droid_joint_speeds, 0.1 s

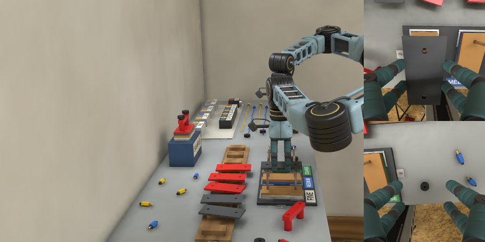R joints 108 65 -112 127 -88 81 -27, 384 -226 133, 0 0 -100, -4 -100 0, 61, tips 19 -38 131, 19 39 131, -19 38 131, -19 -39 131. L joints 68 44 -74 121 -104 98 -15, 386 123 109, 0 0 -100, 1 -100 0, 50, tips 19 33 130, 19 -33 131, -19 -33 131, -19 33 131. Torso joints 739. Base. Camera 366 1543 596, 20 -95 -24, -98 -19 -6

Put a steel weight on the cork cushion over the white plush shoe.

[0.00, 0.00, 0.00, 0.00, 0.00, 0.00, 0.01, 0.46, 0.000, 0.000, 0.000, 0.000, 0.000, 0.000, 0.000, 0.000, 0.000, 0.000, 0.000, 0.000, -0.02, 0.01, -0.02, 0.00, -0.03, -0.03, -0.01, 0.69, 0.000, 0.000, 0.000, 0.000, 0.000, 0.000, 0.000, 0.000, 0.000, 0.000, 0.000, 0.000, 0.000, 0.000, 0.000, 0.00]
